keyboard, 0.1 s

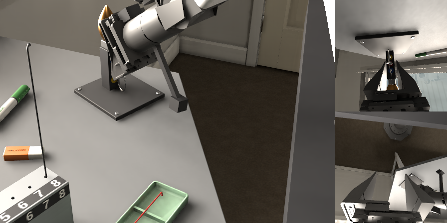R 136 329 918, -3 100 -1, -27 -2 -96, 75. L -74 461 797, -55 62 56, -71 0 -71, 27. Camera 518, 1 56 83, 100 -2 0

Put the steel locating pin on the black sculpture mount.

L> w2 x1
